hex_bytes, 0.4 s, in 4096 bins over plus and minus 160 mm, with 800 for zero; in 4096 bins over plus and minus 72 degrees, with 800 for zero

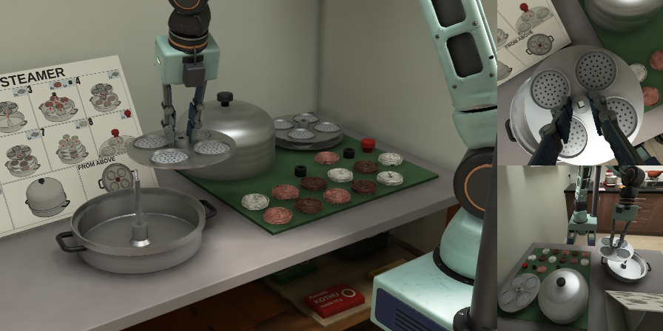R -120 437 1170, -12 95 29, 93 0 38, 27. Base. Camera 636, 0 40 92, 100 0 0

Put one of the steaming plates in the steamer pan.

71E46F7E980D807807DD4800800800
